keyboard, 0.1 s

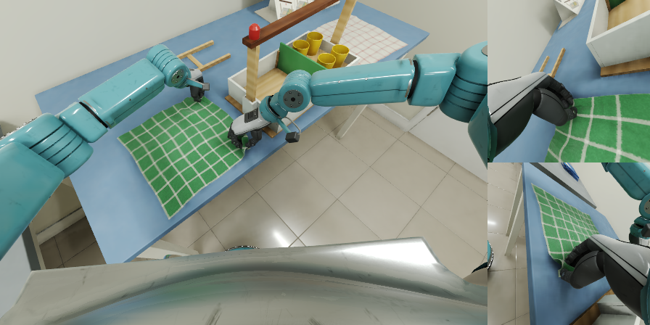R 5 481 319, 0 100 0, -100 0 8, 4, tips 16 40 120, 21 57 123, 4 62 123. L -155 481 511, 0 100 1, -9 1 -100, 7, tips 16 -39 121, 21 -59 123, 4 -63 124. Base. Camera 494, 0 88 47, 100 0 0

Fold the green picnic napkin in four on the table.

R> a1 f1 x4 L> s1 z6 thumb 0 -1 -1 index 0 1 0
